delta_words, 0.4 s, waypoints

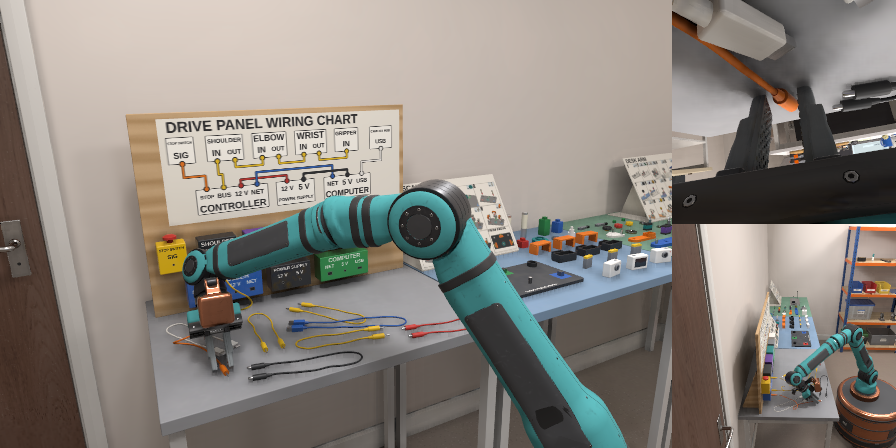R -257 502 840, 26 72 -65, 93 0 37, 22. Camera 517, -1 24 97, 100 4 0

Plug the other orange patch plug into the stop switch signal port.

R right 0 close 22
